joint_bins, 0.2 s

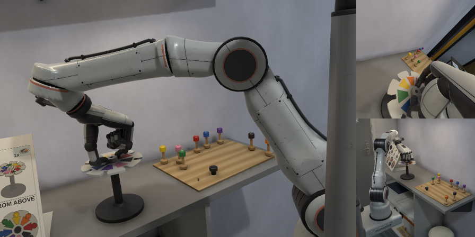R joints -48 22 74 -80 131 72, 510 302 153, 0 -3 -100, 28 -96 3, 14, tips 24 40 154, 25 87 156, 9 64 89, -14 61 80, -31 59 72. Torso joints 375. Base. Camera -257 548 469, 82 -51 -26, -55 -83 -10

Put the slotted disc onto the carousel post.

128 128 130 130 126 131 0 128 128 128 128 128 128 128 128 128 128 128 128 128 128 128 128 128 128 128
